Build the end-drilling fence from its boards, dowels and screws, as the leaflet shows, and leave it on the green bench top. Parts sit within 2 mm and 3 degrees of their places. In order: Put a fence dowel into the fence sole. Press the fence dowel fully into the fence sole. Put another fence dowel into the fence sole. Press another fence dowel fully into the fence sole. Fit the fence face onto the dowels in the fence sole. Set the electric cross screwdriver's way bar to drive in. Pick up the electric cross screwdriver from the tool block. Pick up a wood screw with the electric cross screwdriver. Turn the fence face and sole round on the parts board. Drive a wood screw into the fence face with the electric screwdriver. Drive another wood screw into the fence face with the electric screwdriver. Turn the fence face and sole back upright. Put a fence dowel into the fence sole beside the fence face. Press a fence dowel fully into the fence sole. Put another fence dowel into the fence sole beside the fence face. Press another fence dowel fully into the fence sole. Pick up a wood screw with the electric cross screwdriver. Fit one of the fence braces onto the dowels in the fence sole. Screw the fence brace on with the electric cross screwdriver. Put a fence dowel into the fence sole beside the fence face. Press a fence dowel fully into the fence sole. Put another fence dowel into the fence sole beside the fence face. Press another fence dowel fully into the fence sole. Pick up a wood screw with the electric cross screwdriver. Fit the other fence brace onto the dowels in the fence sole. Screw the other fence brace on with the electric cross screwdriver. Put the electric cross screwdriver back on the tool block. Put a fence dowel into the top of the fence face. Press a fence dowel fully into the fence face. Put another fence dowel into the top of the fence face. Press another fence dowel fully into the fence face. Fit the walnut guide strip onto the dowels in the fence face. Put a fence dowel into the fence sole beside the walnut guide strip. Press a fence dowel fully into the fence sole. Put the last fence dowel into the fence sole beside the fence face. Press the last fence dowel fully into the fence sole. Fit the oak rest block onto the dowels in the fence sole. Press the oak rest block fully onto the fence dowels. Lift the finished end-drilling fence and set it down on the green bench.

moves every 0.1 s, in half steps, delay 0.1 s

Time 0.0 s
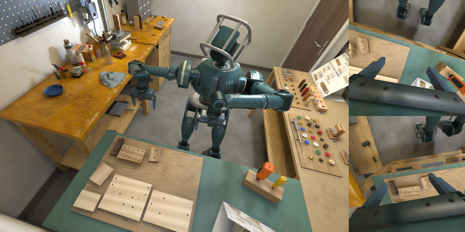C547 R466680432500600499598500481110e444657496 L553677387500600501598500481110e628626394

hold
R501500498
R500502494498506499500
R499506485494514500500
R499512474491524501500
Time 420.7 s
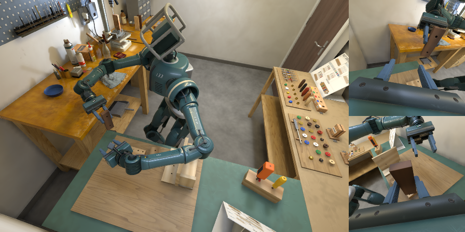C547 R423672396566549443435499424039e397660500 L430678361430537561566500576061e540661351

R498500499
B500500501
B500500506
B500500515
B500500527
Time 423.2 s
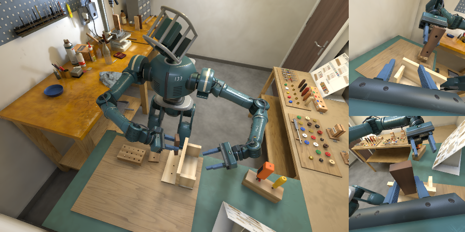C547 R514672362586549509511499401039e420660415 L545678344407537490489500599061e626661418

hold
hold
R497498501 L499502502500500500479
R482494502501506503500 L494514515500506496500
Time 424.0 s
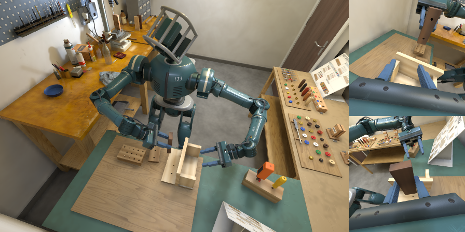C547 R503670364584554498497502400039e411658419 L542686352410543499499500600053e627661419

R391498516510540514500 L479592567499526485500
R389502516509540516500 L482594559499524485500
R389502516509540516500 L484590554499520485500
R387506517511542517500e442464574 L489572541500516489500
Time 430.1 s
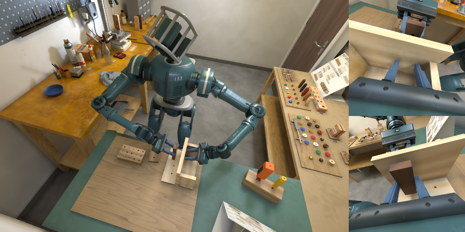C547 R513713376584550480477500403039e404677427 L529718374420556519523499597040e623669416

R504500500
R509502499498500499500
R517504500
R521504501499500497500
R520502499
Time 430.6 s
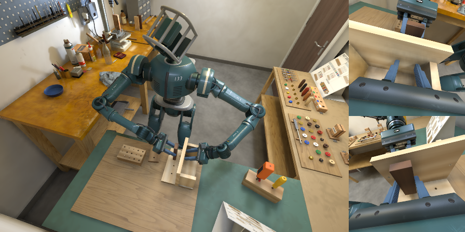C547 R515714376584550480477500403039e406677426 L528718374420556519523499597040e623669416

R514502497500502500500
R514500497
R514500497
R510500497
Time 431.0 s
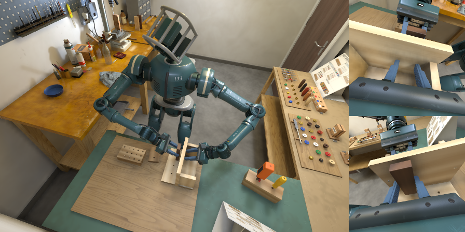C547 R519714375584549479476499403039e408677425 L528718374420556519523499597040e623669416

R510496497
hold
hold
hold
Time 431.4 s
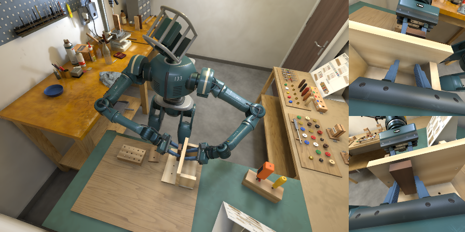C547 R520714375584550479476499403039e409677424 L529718374420556519523499597040e623669416

R504498500499500497516
R500498500
R498500499
R491504501
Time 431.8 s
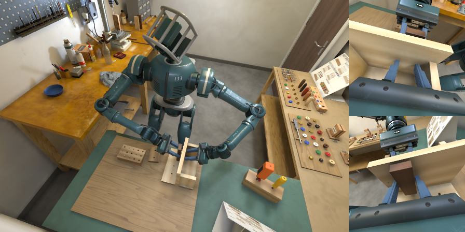C547 R520714375584549479477499403048e409677424 L529718374420556519523499597040e623669416

R483508504
R477510509
R476510508
R479510505
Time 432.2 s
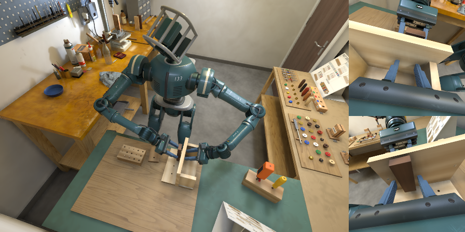C547 R517716376585549479476499403055e407679426 L529718374420556519523499597040e623669416

R489506502
hold
hold
hold
R500500500500500500461
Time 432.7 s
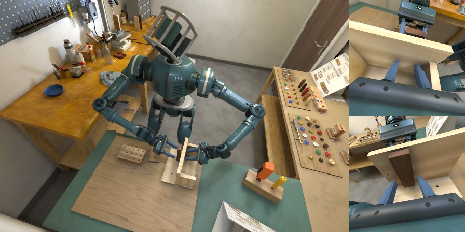C547 R514717377585549479477499403055e405680428 L529718374420556519523499597040e623669416

hold
hold
hold
hold
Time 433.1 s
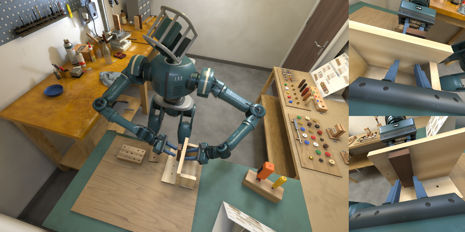C547 R514717377585549479477499403028e405680428 L529718374420556519523499597040e623669416

hold
hold
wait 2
R503500499
R507500498
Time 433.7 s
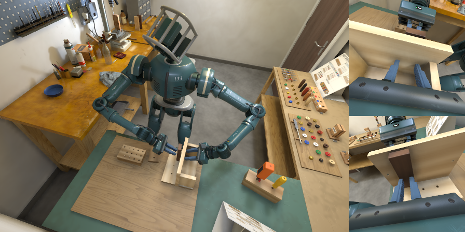C547 R515717377585549479477499403016e405680428 L529718374420556519523499597040e623669416

R511500498 L495500502
R517500496 L490500503
R526498495e520490482 L481502504
R534496494e525492479 L474502507
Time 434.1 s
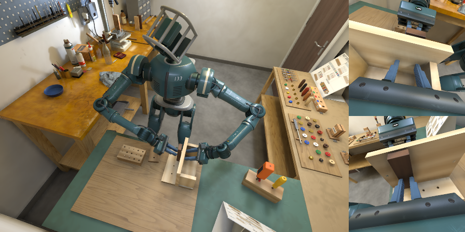C547 R516717376584550479476499403016e406679427 L528718374420557519523499597040e623669416

R538496495 L469502509
R539494498 L463500512
hold
hold
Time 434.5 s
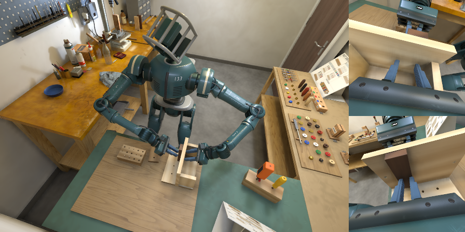C547 R517718375583551479476499403016e408678425 L528719373421558519522499597040e623669415

hold
R541494499
R546494498
R548492497
R552492498
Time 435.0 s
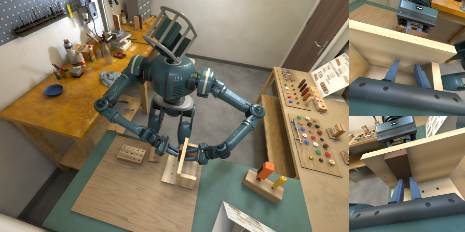C547 R518718375583552479476499403016e408678425 L529719373421559518522499597040e623669415

R550490498
R548490499
hold
hold
R536490501 L468494516
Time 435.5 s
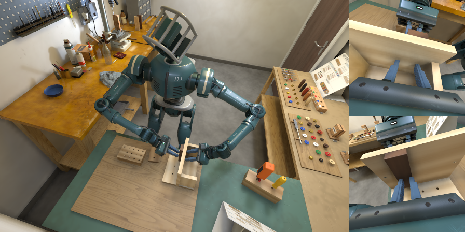C547 R518718374583552479476499403016e409678424 L529719373421559518522499598040e623669416

R523490502 L480486514
R500490504 L502480507
R474488505 L524474498
R448484508500498500500 L550472487
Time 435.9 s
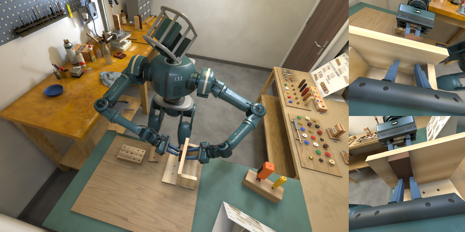C547 R518716375584549479477499403016e408678425 L530715374420557519523499597040e624668417

R434474509500496504500 L564468479
R421474504501490513500 L570470469
R410478500500484522500 L572474463
R398488498500478528500 L558480464
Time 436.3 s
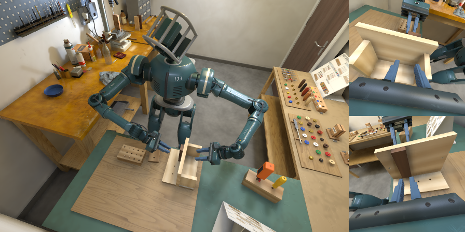C547 R502711377582555484482498402016e399676431 L544709368420556519523499597040e627664420

R391498495499476532500 L540488474
R385506493500474534500 L520494486
R384512495500474534500e485462505
R385518493500474534500e487464506
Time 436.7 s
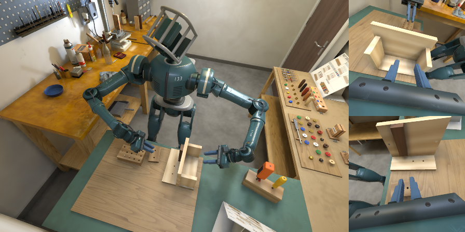C547 R479711376569572497500496400016e393668435 L551706364420556519523499597040e627663420

R385524493500474534500
R391532493501474532500
R401538495501478530500
R427536496500484522500
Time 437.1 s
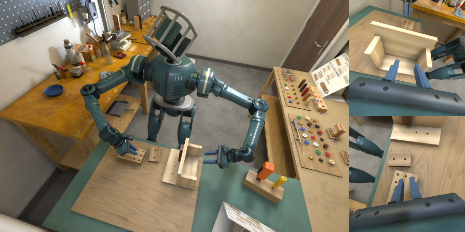C547 R455716375550586508520498402016e391663435 L551706364420556519523499597040e627663420

R454530497501490515500
R477518498
R494506500499498502500
hold
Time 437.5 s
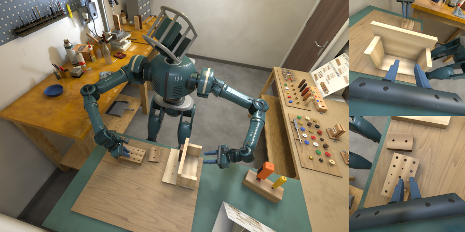C547 R446721374541591511526500403016e391663435 L551707364420556519523499597040e627663420

hold
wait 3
R501506498500500500504
R501514498
R501522498
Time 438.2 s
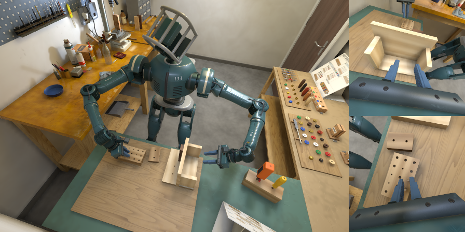C547 R446722374541590511527500404020e391663435 L551706364420556519523499597040e627663420

R501526498
R500526500
R498522499
R498518499
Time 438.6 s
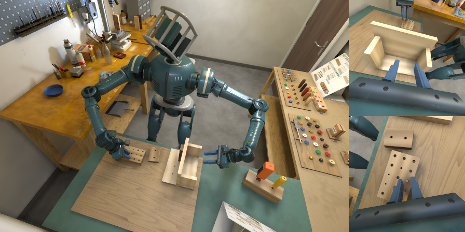C547 R447727374541590511527500404020e392665435 L551707364420556519523499597040e627663420

R500512500
hold
hold
R500500500
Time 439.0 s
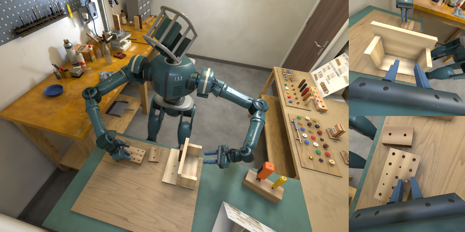C547 R446729374541590511527500404020e392667435 L551707364420556519523499597040e627663420

hold
R500500500500500500480
hold
hold
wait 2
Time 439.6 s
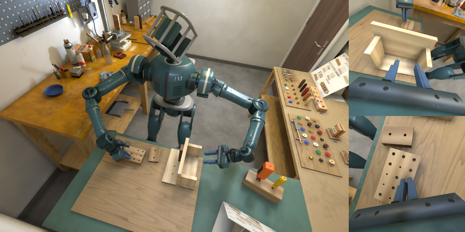C547 R446729374541590511527500404006e392667435 L551707364420556519523499597040e627663420

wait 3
R500490500
R503478499
R514462497500504500500
R534454496500508500500
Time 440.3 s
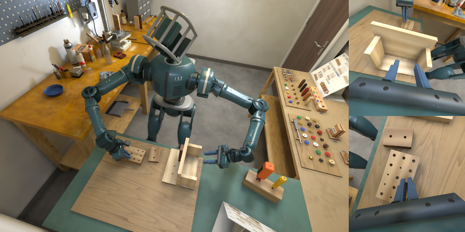C547 R447726374541591511526500403006e392666435 L551706364420556519523499597040e627663420

R564460490500514500500
R590472487500520500500e529482468
R606486485500522500500e541486460
R611494484500524500500
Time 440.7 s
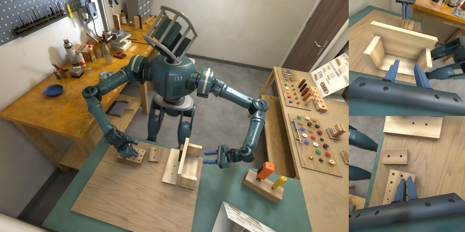C547 R462719372542591506514500401006e395662431 L551706364420556519523499597040e627663420

R613500483500524500500
R613504483498524499500
R611510484498526499500
R609514484498526499500
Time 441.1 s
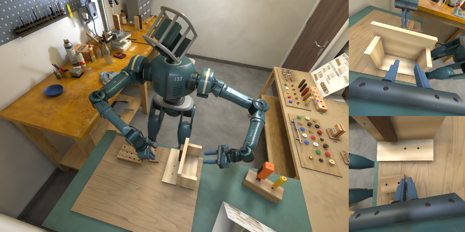C547 R486719368542591499497500400006e407661421 L551706364420556519523499597040e627663420

R604524484501524498500
R595532487500522500500
R570530490498516499500
R545524494498510499500
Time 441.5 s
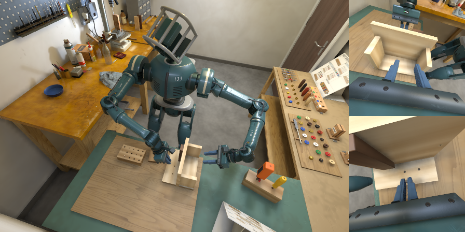C547 R508725365541591492480500402006e424663414 L551707364420556519523499597040e627663420

R520516497
hold
R500500500
hold
hold
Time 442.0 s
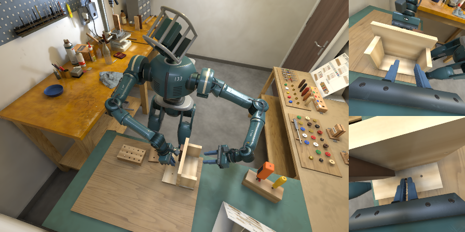C547 R512727364541591490477500403006e429665412 L551707364420556519523499597040e627663420

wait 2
R501502503
R505506504
R506508507
R506510507499500497500
R503512503
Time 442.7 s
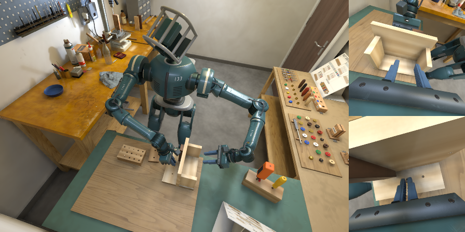C547 R513729365541591490477500403006e429665412 L551707364420556519523499597040e627663420

R500514500
R500514500
R500516500
R500514500
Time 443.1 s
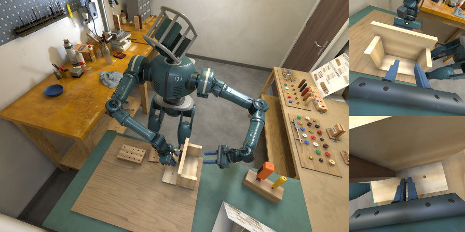C547 R513732365542590490477500403006e429667413 L551707364420556519523499597040e627663420

R500512500e505496498
R500510500e505498498
R499510502
hold
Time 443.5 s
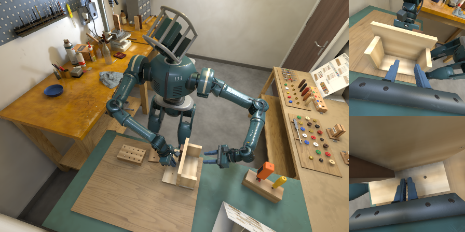C547 R513733365542590490477500403006e430667412 L551706364420556519523499597040e627663420

hold
R498504499501500503514
R498502499
R502494501
